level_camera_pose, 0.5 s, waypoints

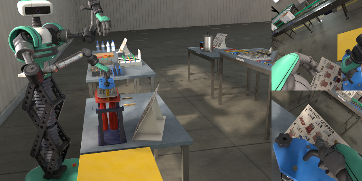R -232 428 1733, -9 99 11, 98 7 21, 0, tips 54 100 78, 22 48 69, 5 49 62, -12 47 62, -29 45 72. L -221 136 1829, 0 100 0, -63 0 77, 46, tips 15 -16 124, 24 -77 125, 6 -78 125, -10 -40 66, -22 -40 59. Base. Camera 799, -2 28 96, 100 5 0
R442607683491599511598507521000t500500500i500500500m500500500r500500500l500500500 L445534707500600500437500577046t500500500i500500500m500500500r500500500l500500500 B500500500

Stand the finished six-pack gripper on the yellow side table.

R442603683494599509598504521000i500501498m500500498r500500498l500500499 Li499500500m500499500r500500499
